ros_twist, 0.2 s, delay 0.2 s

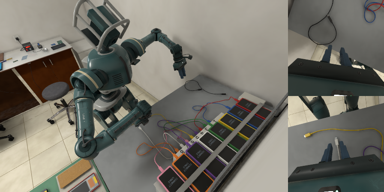R 292 -135 61, -33 12 -94, 34 94 0, 24. L 380 357 121, 34 -4 -94, -12 -99 0, 27. Base. Camera 660 -546 766, -45 60 -66, 85 52 -10

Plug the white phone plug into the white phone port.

right_twist: {linear: {x: -0.001, y: 0.002, z: -0.026}, angular: {x: 0.00, y: -0.02, z: 0.00}}
right_gripper: {position: 0.024}
left_twist: {linear: {x: 0.000, y: 0.000, z: 0.000}, angular: {x: 0.00, y: 0.00, z: 0.00}}
left_gripper: {position: 0.027}
cmd_vel: {linear: {x: 0.000, y: 0.000}, angular: {z: 0.00}}
